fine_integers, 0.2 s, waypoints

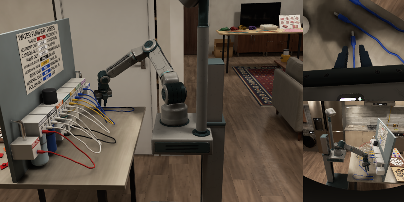R 551 -342 65, 20 -29 -94, -82 -57 0, 24. Base. Camera 22 1564 768, 10 -94 -33, -100 -9 -4
55105,-34193,6491,26030,-13644,4699,2439,0,0,0

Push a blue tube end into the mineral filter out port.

55139,-34065,6404,26021,-13628,4693,2439,-1,0,0
